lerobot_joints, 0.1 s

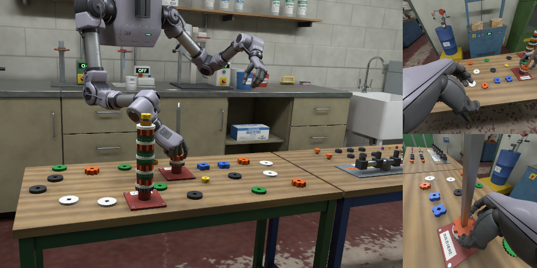R joints 6 3 92 34 -69 -6, 495 -177 79, -13 44 -89, 98 21 -5, 32, tips 16 13 124, 23 75 125, 5 45 63, -12 43 56, -28 40 51. L joints 13 45 115 73 -82 16, 482 317 322, -18 -42 -89, -95 31 5, 45, tips 15 -17 124, 23 -77 125, 5 -77 125, -11 -40 66, -27 -38 59. Torso joints 622. Base. Camera 1377 -1170 493, -60 77 -24, 78 62 6
{"right_j1.pos": 6.2, "right_j2.pos": 3.3, "right_j3.pos": 92.4, "right_j4.pos": 33.8, "right_j5.pos": -68.5, "right_j6.pos": -6.0, "right_grip.pos": 33, "right_thumb_x.pos": 15.7, "right_thumb_y.pos": 12.7, "right_thumb_z.pos": 124.2, "right_index_x.pos": 23.0, "right_index_y.pos": 75.2, "right_index_z.pos": 125.5, "right_middle_x.pos": 5.0, "right_middle_y.pos": 44.5, "right_middle_z.pos": 63.3, "right_ring_x.pos": -11.8, "right_ring_y.pos": 43.2, "right_ring_z.pos": 55.5, "right_little_x.pos": -27.6, "right_little_y.pos": 39.7, "right_little_z.pos": 51.2, "left_j1.pos": 13.1, "left_j2.pos": 44.9, "left_j3.pos": 115.4, "left_j4.pos": 72.6, "left_j5.pos": -82.5, "left_j6.pos": 16.4, "left_grip.pos": 47, "left_thumb_x.pos": 14.7, "left_thumb_y.pos": -16.7, "left_thumb_z.pos": 124.2, "left_index_x.pos": 23.2, "left_index_y.pos": -76.5, "left_index_z.pos": 124.9, "left_middle_x.pos": 5.0, "left_middle_y.pos": -76.6, "left_middle_z.pos": 124.9, "left_ring_x.pos": -11.3, "left_ring_y.pos": -40.2, "left_ring_z.pos": 65.7, "left_little_x.pos": -27.1, "left_little_y.pos": -37.7, "left_little_z.pos": 59.3, "t1.pos": 622.2, "forward.pos": 0.0, "left.pos": 0.0, "turn_left.pos": 0.0}

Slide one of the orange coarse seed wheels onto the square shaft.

{"right_j1.pos": 6.1, "right_j2.pos": 6.7, "right_j3.pos": 94.6, "right_j4.pos": 36.7, "right_j5.pos": -70.1, "right_j6.pos": -4.4, "right_grip.pos": 38, "right_thumb_x.pos": 15.7, "right_thumb_y.pos": 8.2, "right_thumb_z.pos": 124.2, "right_index_x.pos": 23.5, "right_index_y.pos": 80.6, "right_index_z.pos": 125.5, "right_middle_x.pos": 5.0, "right_middle_y.pos": 44.0, "right_middle_z.pos": 64.7, "right_ring_x.pos": -11.8, "right_ring_y.pos": 42.7, "right_ring_z.pos": 57.0, "right_little_x.pos": -27.5, "right_little_y.pos": 39.2, "right_little_z.pos": 52.2, "left_j1.pos": 13.0, "left_j2.pos": 45.0, "left_j3.pos": 115.4, "left_j4.pos": 72.6, "left_j5.pos": -82.5, "left_j6.pos": 16.5, "left_grip.pos": 47, "left_thumb_x.pos": 14.8, "left_thumb_y.pos": -16.6, "left_thumb_z.pos": 124.2, "left_index_x.pos": 23.2, "left_index_y.pos": -76.5, "left_index_z.pos": 124.9, "left_middle_x.pos": 5.0, "left_middle_y.pos": -76.6, "left_middle_z.pos": 124.9, "left_ring_x.pos": -11.5, "left_ring_y.pos": -40.2, "left_ring_z.pos": 65.8, "left_little_x.pos": -27.4, "left_little_y.pos": -38.0, "left_little_z.pos": 59.2, "t1.pos": 622.3, "forward.pos": 0.2, "left.pos": -0.1, "turn_left.pos": 0.0}
